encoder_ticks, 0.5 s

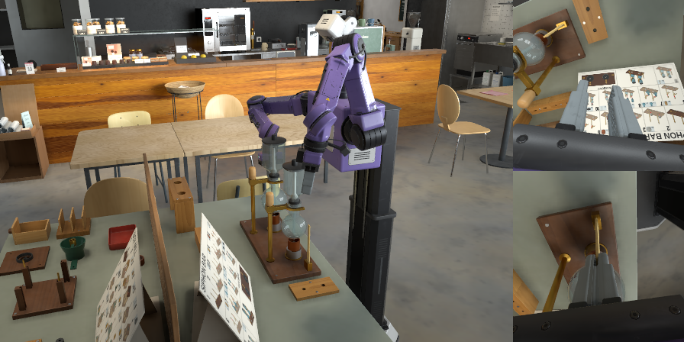R joints 78 55 85 140 48 93 148, 306 -105 199, 0 14 -99, -100 0 0, 3. L joints 170 -11 -42 125 46 -64 -68, 363 419 388, 13 -7 -99, 48 88 0, 28. Torso joints 821. Base. Camera 840 1566 917, -25 -90 -36, -96 28 -2
2940,2671,3017,3645,2589,3107,3737,3,3979,1921,1572,3466,2571,1315,1274,28,821,0,0,2048

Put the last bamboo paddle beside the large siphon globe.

2915,2667,2992,3632,2555,3080,3746,0,3979,1921,1572,3466,2571,1315,1274,28,821,0,0,2048
